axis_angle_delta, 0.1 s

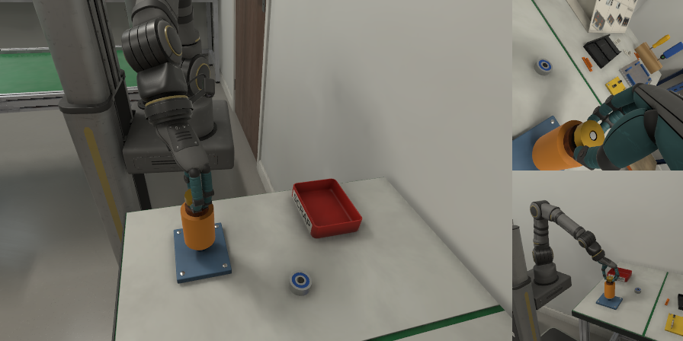R 89 -427 139, -2 1 -100, 35 -94 -1, 27, tips 13 20 104, 19 59 106, 3 58 105. Camera 116 -794 467, 14 78 -61, 99 -14 4

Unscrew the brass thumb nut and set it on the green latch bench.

position: 0.1 0.0 0.1; rotation: 0.00 -0.04 1.00 32.0; gripper: 1.2; thumb: 0.1 1.5 -0.4; index: -0.1 -1.5 -0.4; middle: 0.0 -0.6 -0.2
